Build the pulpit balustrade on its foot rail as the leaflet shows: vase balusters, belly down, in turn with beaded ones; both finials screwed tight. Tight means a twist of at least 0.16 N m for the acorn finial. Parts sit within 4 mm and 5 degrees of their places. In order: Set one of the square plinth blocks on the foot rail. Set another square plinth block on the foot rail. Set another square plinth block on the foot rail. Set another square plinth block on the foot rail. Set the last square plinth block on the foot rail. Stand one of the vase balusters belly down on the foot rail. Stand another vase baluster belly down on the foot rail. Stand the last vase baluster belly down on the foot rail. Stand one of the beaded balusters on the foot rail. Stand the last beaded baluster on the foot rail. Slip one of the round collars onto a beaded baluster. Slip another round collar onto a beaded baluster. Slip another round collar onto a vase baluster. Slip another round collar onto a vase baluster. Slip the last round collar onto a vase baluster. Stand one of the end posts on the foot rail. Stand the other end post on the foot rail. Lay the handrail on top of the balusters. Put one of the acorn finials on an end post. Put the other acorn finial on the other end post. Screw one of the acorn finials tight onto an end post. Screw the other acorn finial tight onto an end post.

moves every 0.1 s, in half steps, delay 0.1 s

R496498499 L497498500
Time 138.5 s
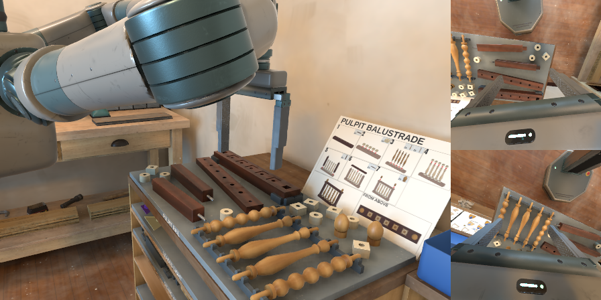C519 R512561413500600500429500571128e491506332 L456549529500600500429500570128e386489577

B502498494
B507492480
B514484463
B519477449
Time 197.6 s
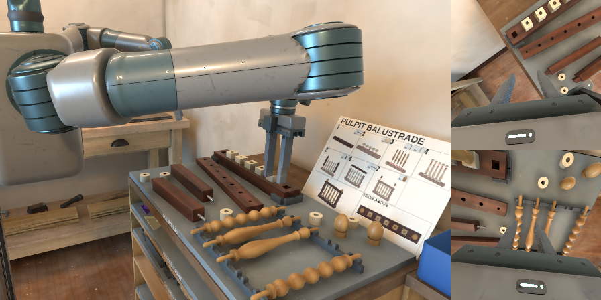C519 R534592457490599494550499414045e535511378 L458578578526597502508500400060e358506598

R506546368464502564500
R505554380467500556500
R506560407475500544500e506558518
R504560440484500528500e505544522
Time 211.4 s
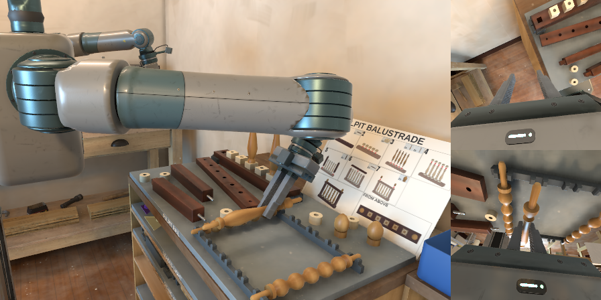C519 R526610447450582471550500414018e537530388 L438570597525597506526500403060e336515595

R471420599522494471500
R467430609526494467500
R465434615526494467500
R465436615527494465500
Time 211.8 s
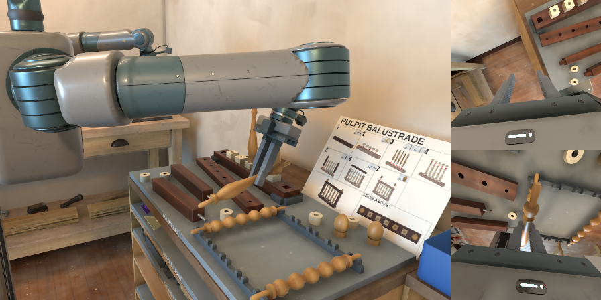C519 R521594465468593482554502416018e536518393 L438570597525597506526500403060e336515595

R467436614527494465500
R469436616527494465500e482438567
R472436618529494467500
R475440621527494465500
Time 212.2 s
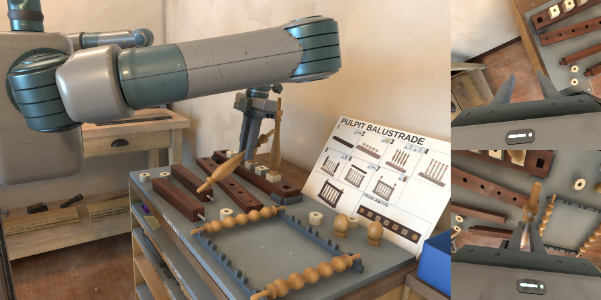C519 R515583486489599496557504418018e534508403 L438570597525597506526500403060e337515595

R480442625528494464500
R483446628528494464500
R486448630530494465500
R491452633530494465500
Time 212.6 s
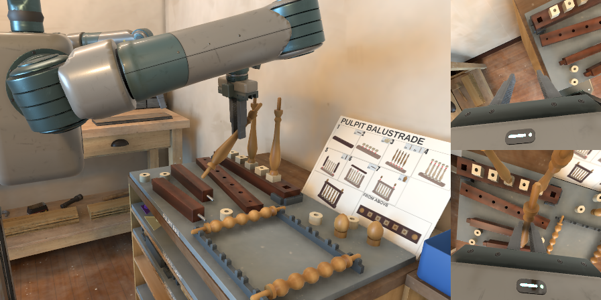C519 R511574508510599513561504421018e529498416 L438570597525597506526500403060e337515595

R496456634528494464500
R500458635528494464500e454476593
R503460637528494464500e452482593
R506462637528494464500e450490592
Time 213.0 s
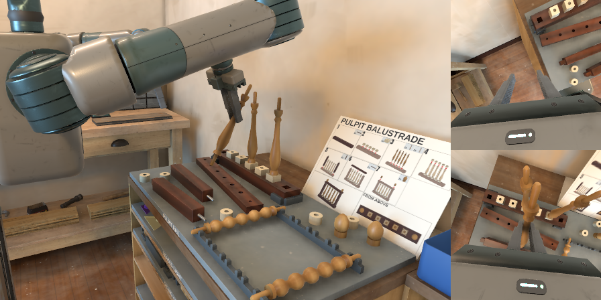C519 R510567532529591529565504424018e522493431 L438570597525597506526500403060e337515595

R507464636528494464500e449498590
R509464634528494464500
R509466634528494464500
R508472628527494465500
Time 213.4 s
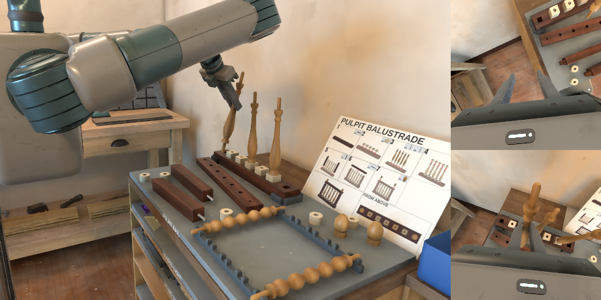C519 R511561556545577544568502427018e513491446 L438570597525597506526500403060e337515595

R505492610523496470500
R505514583518496476500
R504534551
R503542524508498491500e488536529
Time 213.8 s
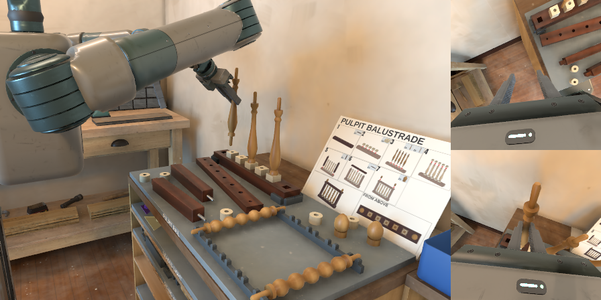C519 R511560575555563555570500429018e505496460 L438570597525597506526500403060e337515595

R503532505e494524516
R501516498
hold
hold
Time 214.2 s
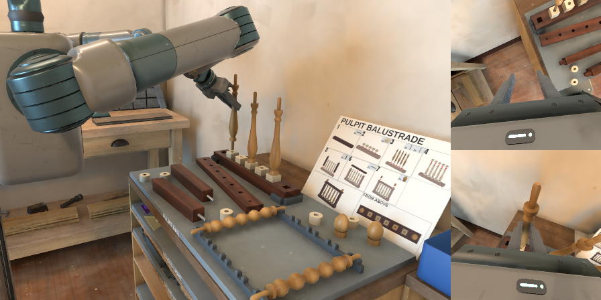C519 R512565577557560557571500429018e503500463 L438570597525597506526500403060e337515595

hold
R500500497498500499500
R500506497
R500516497498500499500
R498528496
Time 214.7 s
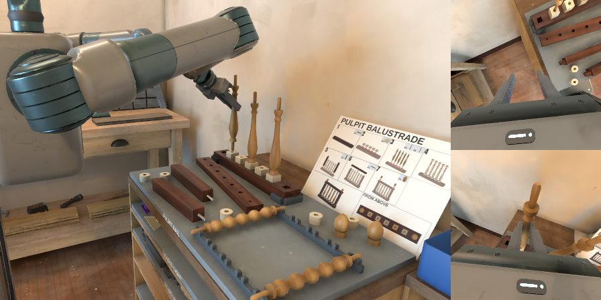C519 R512566577557560556571499429018e503500463 L438570597525597506526500403060e337515595

R498538496
R498544496
R498542496
R498536496
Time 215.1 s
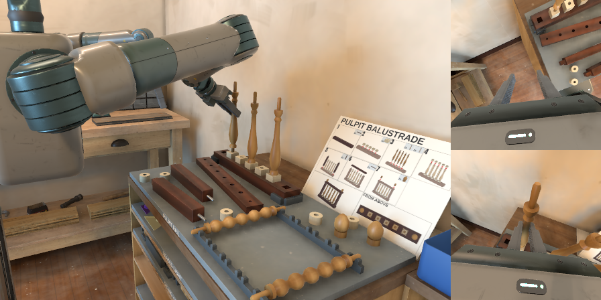C519 R512573577557560556571499429018e504504464 L438570597525597506526500403060e337515595

R498522496
hold
hold
hold
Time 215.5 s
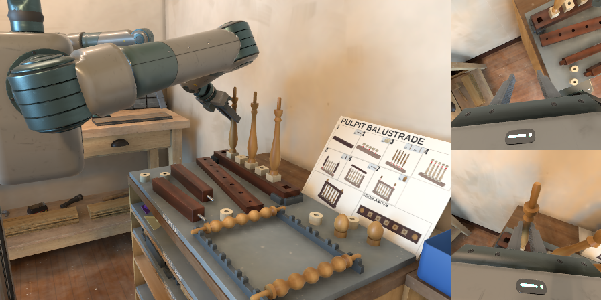C519 R512577577557560556571499429018e504508465 L438570597525597506526500403060e337515595

hold
R500500497499500502518
hold
hold
hold
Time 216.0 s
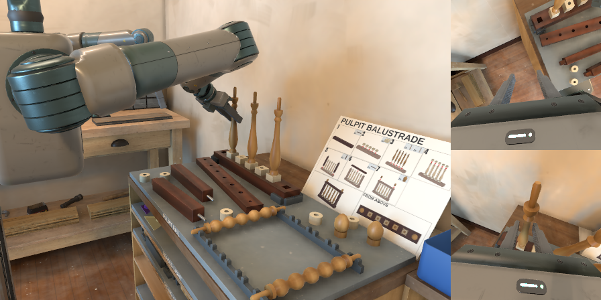C519 R512578577557560556571499429036e504508465 L438570597525597506526500403060e337515595

R488492487
R471484472
R453474447e505466485
R443468419497502503500e511452472
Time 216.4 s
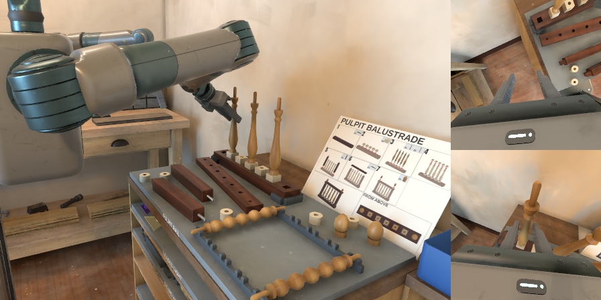C519 R510577576557561556571499429036e504507464 L438570597525597506526500403060e337515595

R451472394493502508514e522448456 L503500481499500502490
R472488379487504515500 L512506458498500506500
R500504368483504523500 L526512427497498510500
R525518363479506527500e562486406 L536518399494496516500
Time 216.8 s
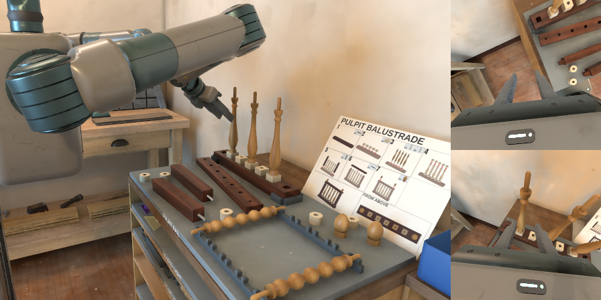C519 R502573560555564554570499429050e508498457 L438571595524597506526499403050e338514596

R539526360477506530500e564490394 L543522379493494520500
R542528359475506532500e561494389 L544524369493494520500e627434506
R540528358475506532500e557500385 L542526365493494520500e638438500
R538528358477506533500e551504383 L542526365490494521500e644444492
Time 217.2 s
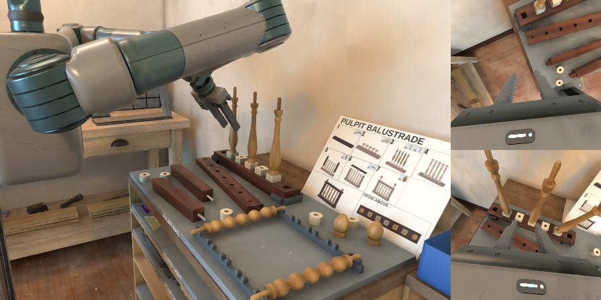C519 R508577537545578543568501427050e520496439 L446575576513599503529499404050e356504598

R538528358475506532500e546508382 L542524365490494521500e649454483
R540526358475506532500e541512382 L544524366490494521500e654460474
R540526358475506532500e535516382 L547524366490494521500e656470466
R540526358478506531500e530520383 L548524367490494521500e657478458
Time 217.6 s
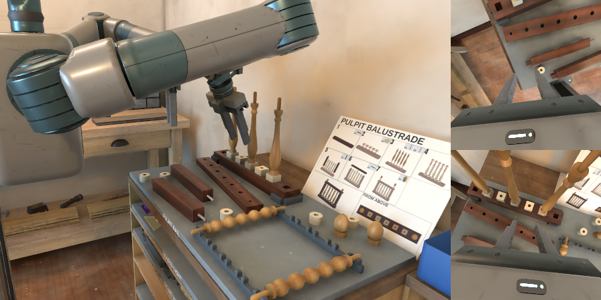C519 R515582513530590530565503424050e528497419 L454580554501600498533498406050e381495596

R539526360478506531500 L553524368490494521500e657490450
R538524361477506530500 L556524371490494521500e653498442
R536524360475506532500 L560524372491494519500e650508434
R536522360475506532500 L562524376491494519500e644518428
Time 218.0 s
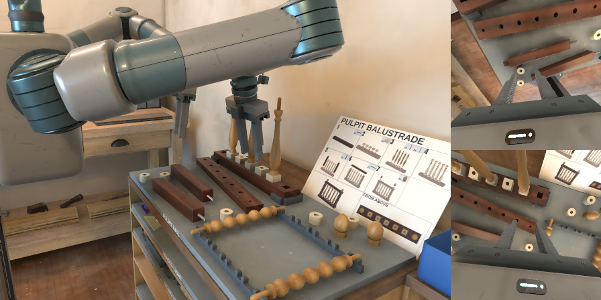C519 R522586489514598517562505422050e533500398 L463584531488599493537498407050e408492587

R538522361475506532500 L566524377490494518500e637530423
R538522361477504530500 L571522381489494519500e630534417
R537520363477504530500 L574524384490494521500
R535520361477504530500 L577522386491494519500
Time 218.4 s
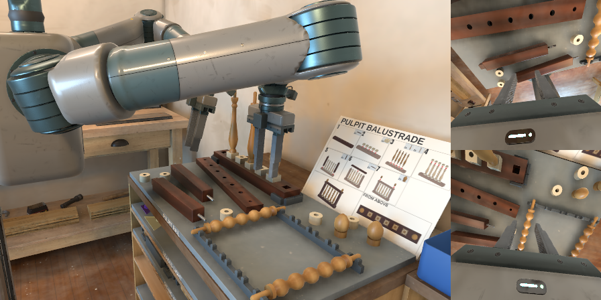C519 R530590466496600502559504419050e534505381 L475588511476596487540497408050e433495574

R537520363477506530500 L578524388491494519500
R535518364477506530500 L580522389490494518500
R535518364477506530500 L580522392491494519500
R535518364477504530500e494524464 L580522392491494519500
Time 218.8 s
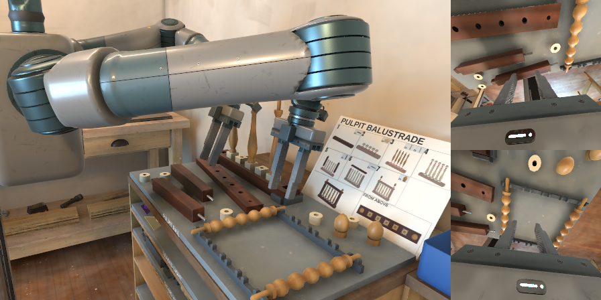C519 R537594442478597490555504417050e533510367 L490593491464591481544498410050e453504558

R535518364475504529500 L580524392491494519500
R537516365475504529500 L581524390491494519500
R535522374477504527500 L576528396491494516500
R530534386479504524500 L567540407493494515500
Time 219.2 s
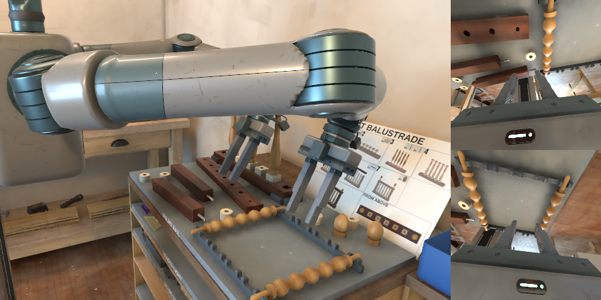C519 R544598418460589478552502415050e532515360 L505597472454585475547499412050e468516536

R522544413484504518500 L550550430495496512500
R513550445488502511500 L531556458496496507500
R505542473493500505500 L513546482
R499524492 L503528497
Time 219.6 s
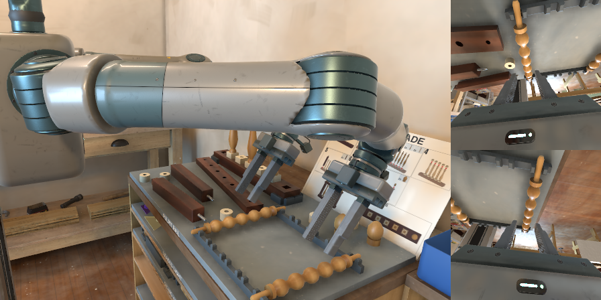C519 R549605401448581471550501413050e532521359 L515605458447580470549500413050e475530515

hold
hold
hold
hold
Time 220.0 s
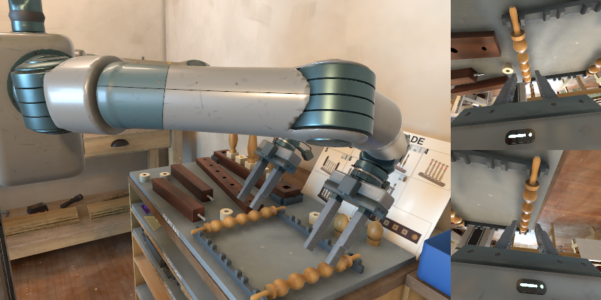C519 R549608400448580469550500413050e532523360 L516608458448580470550500413050e476533513

hold
R497498503 L496498505
R496496505 L495498506
R496496505 L495498506
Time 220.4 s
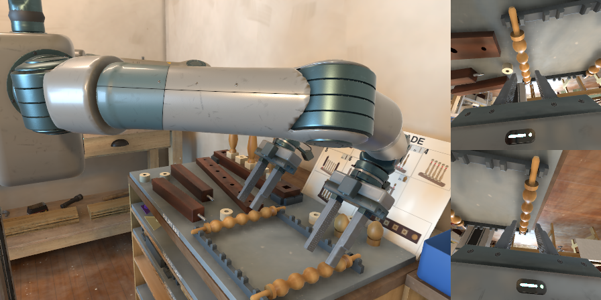C519 R549608400448580470550500413050e532523360 L516608458448580470550500413050e476533513

hold
hold
hold
L493514499
L491532498
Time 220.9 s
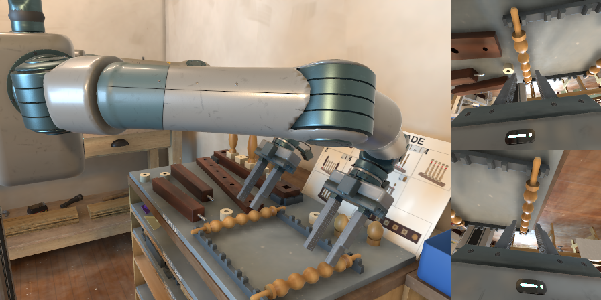C519 R549608401448580469550500413050e533523360 L516608458448580470550500413050e475533513

L491550498
L494556500
L496554502
L494546500
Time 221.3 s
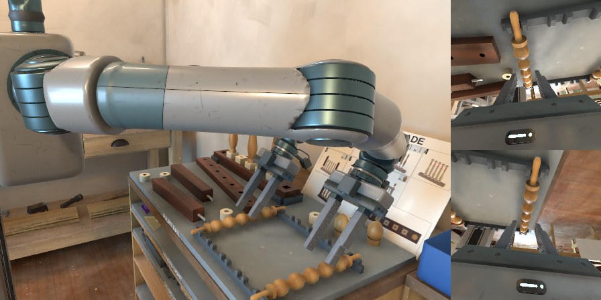C519 R549608401448580470550500413050e533523360 L515616458448580470550500413050e475538512

L496528499
hold
L496502502
L496500502501500498466
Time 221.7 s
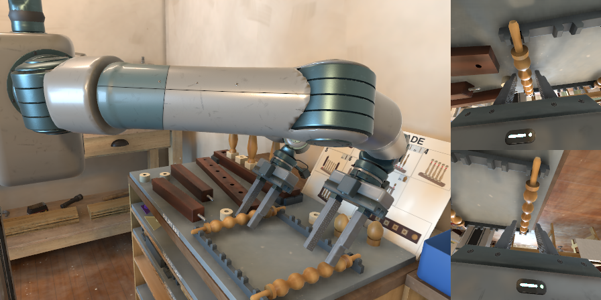C519 R549608401448580469550500413050e533523360 L515622458448580470550500413050e475542510

hold
hold
hold
L496496502
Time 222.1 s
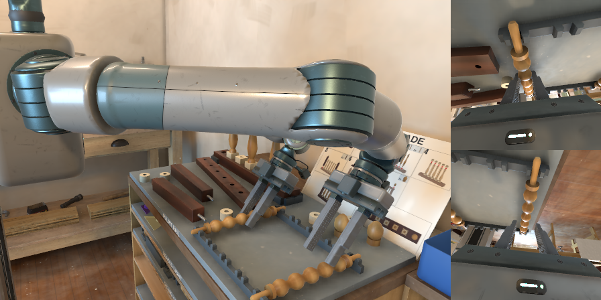C519 R549608401448580470550500413050e533523360 L515622458448580470550500413030e475542510

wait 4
L495496503
hold
L495496503500500500500
hold
hold
L495470503
L495440506
L494404519502500494500
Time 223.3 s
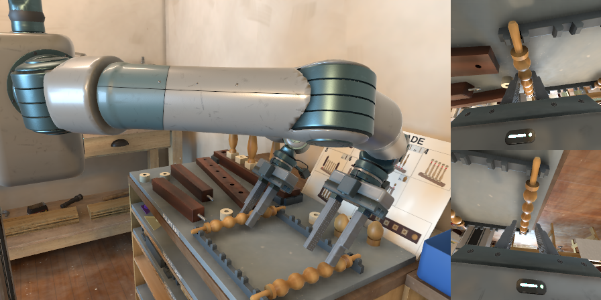C519 R549608401448580470550500413050e533523360 L515621458448580470550500413030e475541511

Re500504506 L493386533506500487500e493398557
L492388559512500476500
L490400582517500467500
L492416598521500463500
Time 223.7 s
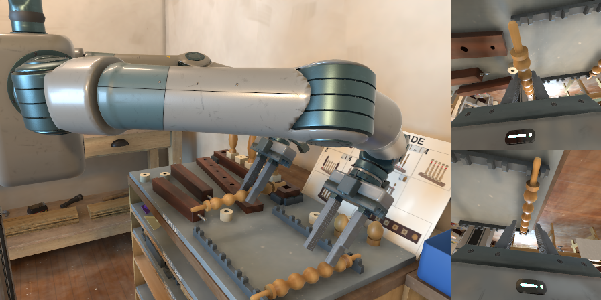C519 R549608401448580470550500413050e533523360 L515605463454585473550500413030e474524522

L491424606522500459500
L492428607522500459500
L492428607522500459500
L492428607522500459500
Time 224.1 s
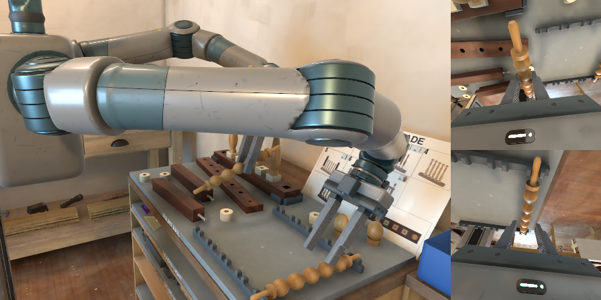C519 R549608401448580470550500413050e533523360 L514591480476596486550500413030e464502539

L492428607522500459500
L492428607525500458500
L492426607525500458500
L492424607525500458500
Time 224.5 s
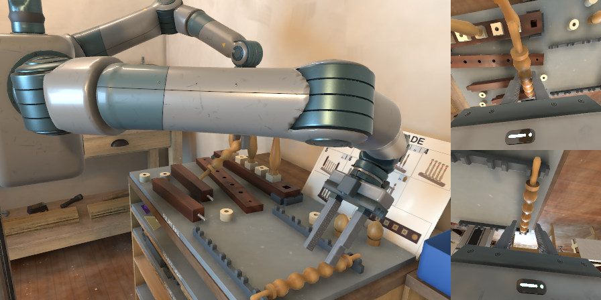C519 R549608401448580470550500413050e533523360 L513579499501600500550499413030e449484551

L492422607522500459500
L492422607522500459500e408434542
L492422607524500457500
L491422608524500457500
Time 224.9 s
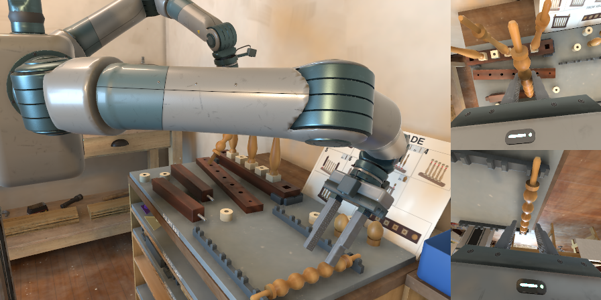C519 R549608401448580470550500413050e533523360 L512566517526596514550499413030e433470559

L492422607525500458500
L494424608524500457500
L497430608524498457500
L502446608522498459500e431530565
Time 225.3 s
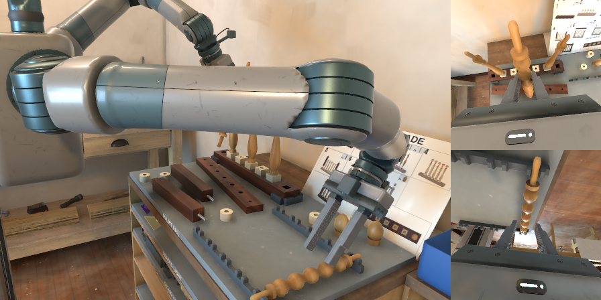C519 R549608401448580470550500413050e533523360 L511553536549583527549500413030e416463566

L509464606521498463500e450554568
L523496593518500470500e475566560
L530522576514500478500e498578554
L531540550507500485500e516582543
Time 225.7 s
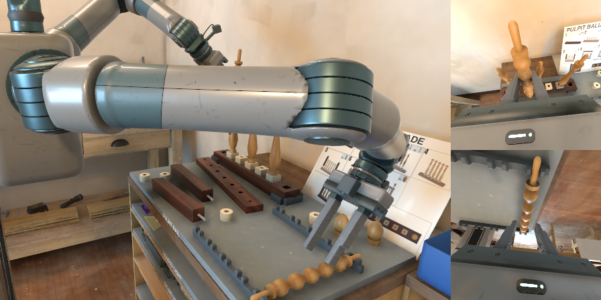C519 R549608401448580470550500413050e533523360 L512547554565566537550500413030e405470577

L526546531e524572531
L521564518e533566520
L518582513501500498500e542566512
L512584508e539560510
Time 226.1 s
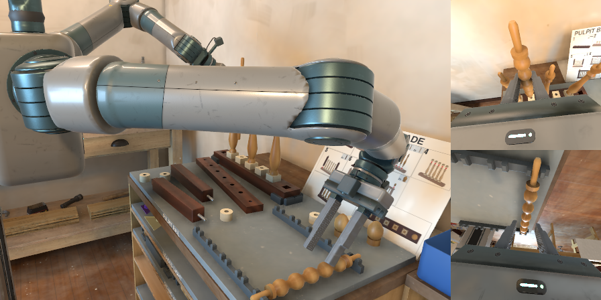C519 R549608401448580469550499413050e533523360 L518555562569560539550500413030e408482583

L506568505e529548506
L502540501
L497516500
hold
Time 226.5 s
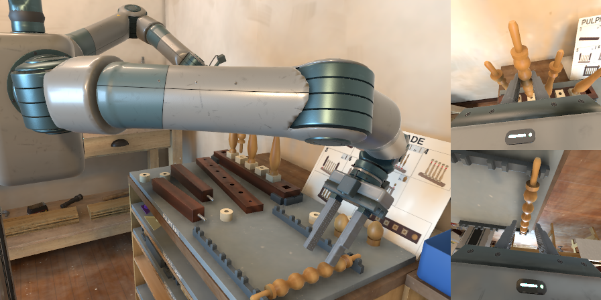C519 R549608401448580469550499413050e533523360 L520568563569560540550500413030e413491585

hold
hold
hold
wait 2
L497498497
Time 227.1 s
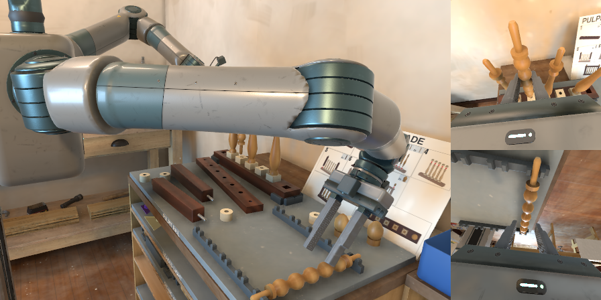C519 R549608401448580469550500413050e533523360 L520568563569560540550500413030e413491585

hold
hold
hold
R494516500 L500504500
R494534500 L501512498501500498500
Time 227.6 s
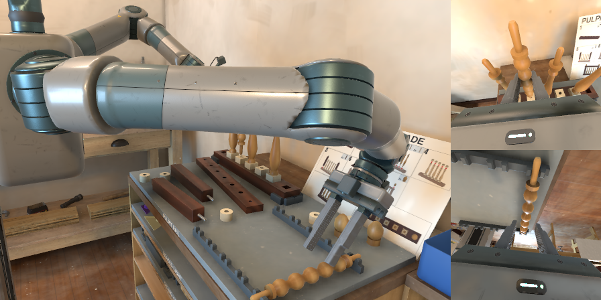C519 R549608401448580469550500413050e533523360 L520568562569560540550500413030e413491585

R493550499 L501524498
R496554499 L501534498
R497552500e506526521 L500540500
R497546500e508522525 L497544500
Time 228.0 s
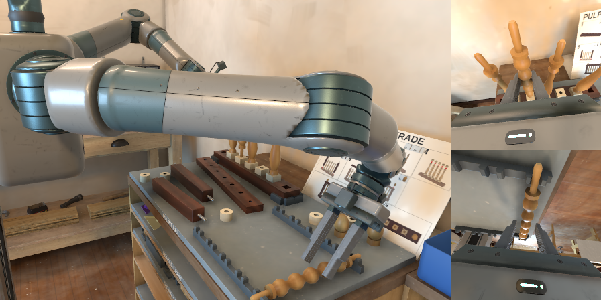C519 R549617401448580469550499413050e533527361 L521573562570560540550500413030e415494585

R497528500 L494542500e511558512
L494538500
L496526499
L497510500
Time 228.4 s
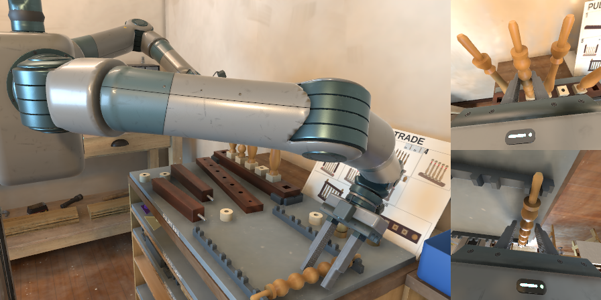C519 R549622401448580469550499413050e534530363 L521580562570559540550500413030e417502587

R497498500
hold
hold
hold
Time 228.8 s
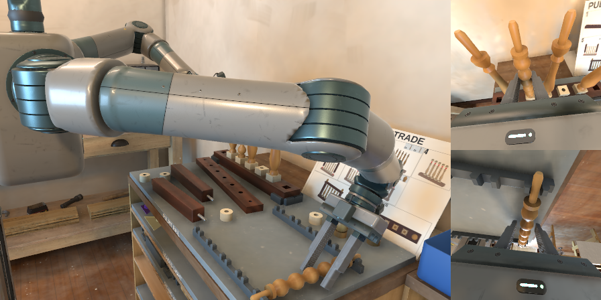C519 R549622401448580469550499413050e533530363 L521581562570559540550500413030e417504587

R497496500500500500466 L497502500499500502516
hold
hold
hold
hold
